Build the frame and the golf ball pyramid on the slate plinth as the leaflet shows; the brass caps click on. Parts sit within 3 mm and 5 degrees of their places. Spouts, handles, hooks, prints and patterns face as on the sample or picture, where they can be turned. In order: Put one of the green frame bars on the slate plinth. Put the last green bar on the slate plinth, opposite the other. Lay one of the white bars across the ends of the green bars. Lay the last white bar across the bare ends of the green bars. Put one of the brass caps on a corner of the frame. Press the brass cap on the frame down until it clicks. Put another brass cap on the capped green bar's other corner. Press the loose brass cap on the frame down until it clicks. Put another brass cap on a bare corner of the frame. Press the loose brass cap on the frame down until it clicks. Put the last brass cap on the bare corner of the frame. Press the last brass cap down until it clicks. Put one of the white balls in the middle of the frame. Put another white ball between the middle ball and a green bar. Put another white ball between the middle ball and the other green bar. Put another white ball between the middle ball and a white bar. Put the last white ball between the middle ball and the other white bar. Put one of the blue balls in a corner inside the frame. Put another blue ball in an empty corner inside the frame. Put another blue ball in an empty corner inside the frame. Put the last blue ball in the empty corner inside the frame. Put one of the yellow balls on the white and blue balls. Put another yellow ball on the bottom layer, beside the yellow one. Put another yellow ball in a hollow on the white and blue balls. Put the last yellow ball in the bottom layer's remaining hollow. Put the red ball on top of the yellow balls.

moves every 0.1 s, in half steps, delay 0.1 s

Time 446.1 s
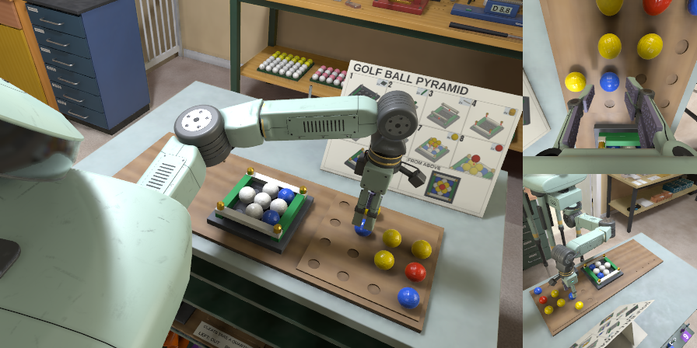C540 R565656406500600500454500411051e477615414

R502526499
R502534499
R500530500
R500520500
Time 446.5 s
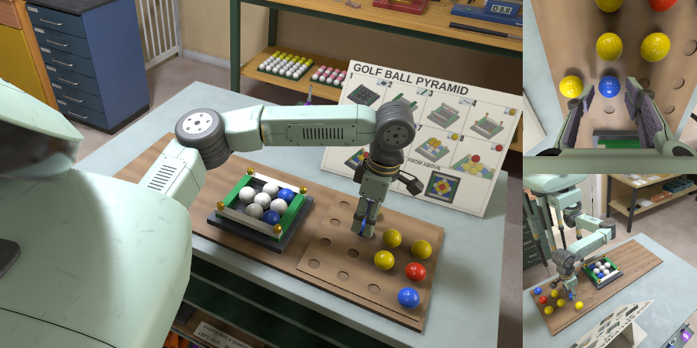C540 R565662406500600500454500411051e477617414

R500510500
hold
hold
R500500500500500500460
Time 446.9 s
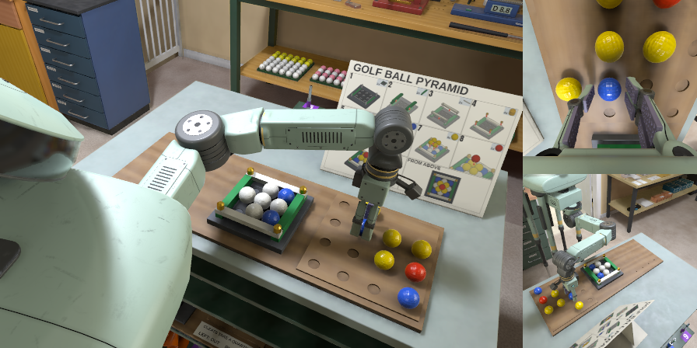C540 R565664406500600500454500411051e476619415

R500500500500500500460
R500500500500500500460
R500500500500500500460
R500500500500500500490
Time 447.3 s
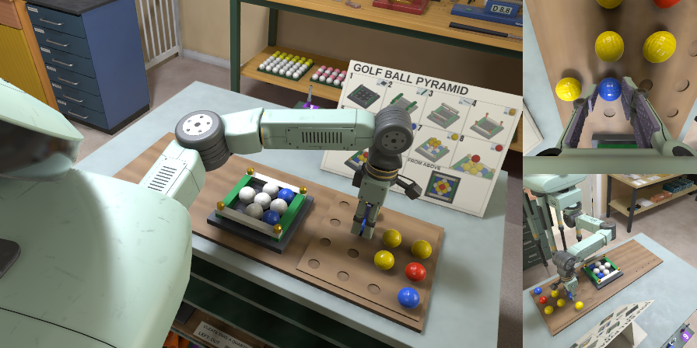C540 R565664406500600500454500411039e476619415

R500500500500500500490
R500500500500500500490
hold
R500498500
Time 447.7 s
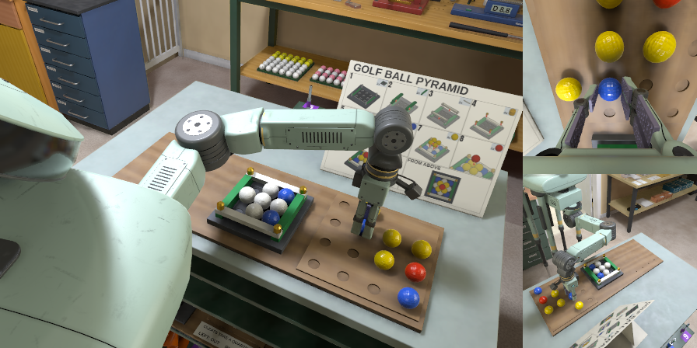C540 R565664406500600500454500411038e476619415

R498488501
R491474501
R469460504
R448452508
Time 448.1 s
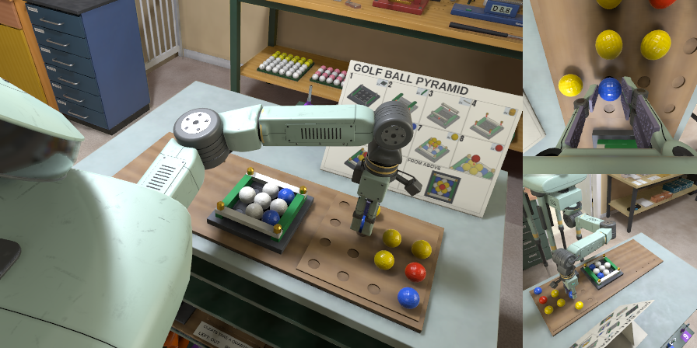C540 R563660406500600500454500411038e476617415

R436456512498512501500
R430468510495526503500e439474509
R424476512494534506500e433476508
R413478514494538506500
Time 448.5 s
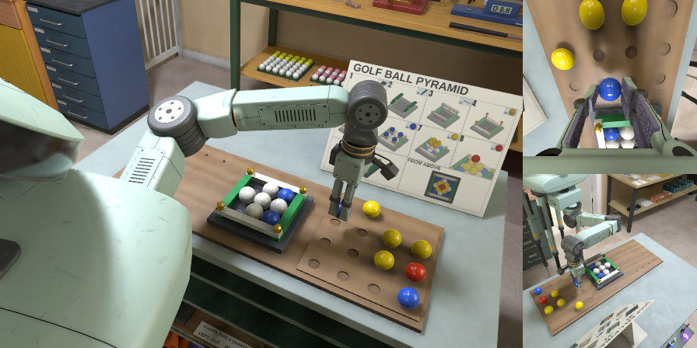C540 R549652408499600499443499418038e464612417

R405478515496538505500
R397480518496538505500e407480502
R396484516494536506500e407478494
R396486516494536506500e412490494
